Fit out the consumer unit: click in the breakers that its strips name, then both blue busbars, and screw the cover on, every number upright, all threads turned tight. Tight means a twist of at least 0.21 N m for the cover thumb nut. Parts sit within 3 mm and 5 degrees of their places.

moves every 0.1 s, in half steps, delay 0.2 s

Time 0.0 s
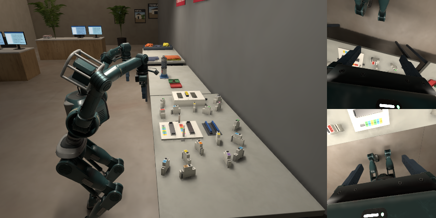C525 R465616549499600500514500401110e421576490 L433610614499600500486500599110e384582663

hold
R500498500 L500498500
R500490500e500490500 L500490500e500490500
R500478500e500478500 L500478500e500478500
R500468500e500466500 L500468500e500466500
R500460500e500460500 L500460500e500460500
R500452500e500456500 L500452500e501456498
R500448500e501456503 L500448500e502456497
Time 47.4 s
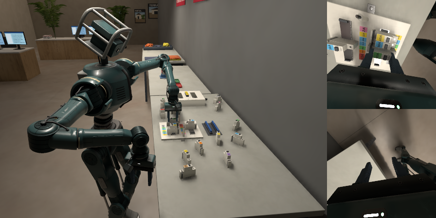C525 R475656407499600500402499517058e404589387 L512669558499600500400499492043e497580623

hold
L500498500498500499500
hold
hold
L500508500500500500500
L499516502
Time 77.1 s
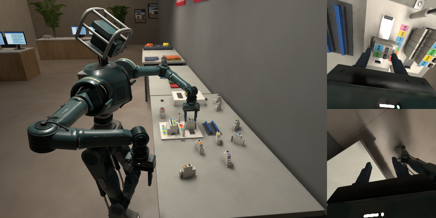C525 R475656407499600500402499517058e404589387 L543672570499600500400499492058e496596624

L506480398500556500500e544498433
L510492381500566500500e548502415
L508498376500572500500e548506400
L510498374500572500500e540502398
Re500504500 L510498374498572499500
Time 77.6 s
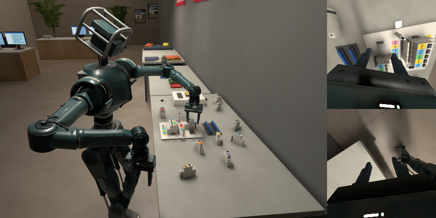C525 R475656407499600500402499517058e404588387 L545667544498600500410498543058e507595605

L510498374498572499500
L507500382498566499500
L508504397500560500500
L508504418499548497500
L504510444499532497500
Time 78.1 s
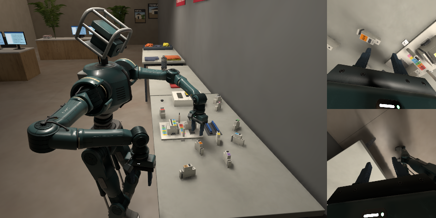C525 R475656407499600500402499517058e404589387 L548667512498600500452499588058e512596575

L503512472498516499500
L501506491500506500500
hold
L500500500
hold
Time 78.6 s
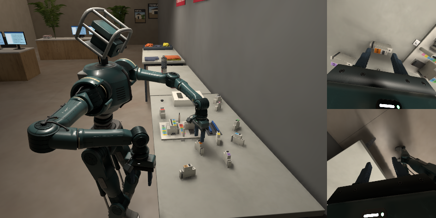C525 R475656407499600500402499517058e404589387 L548668504499600501466499594058e511597567

hold
L510512504
L517524506
L514536504
L506538501
L500536500
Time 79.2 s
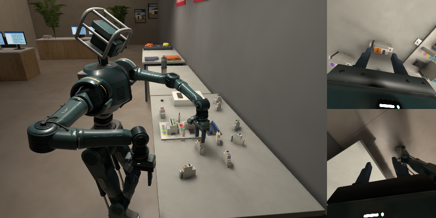C525 R475656407499600500402499517058e404589387 L551672505499600501466499594058e511600565

L500530500500498500474
L500520500
L500510500
L500504500
L500502500
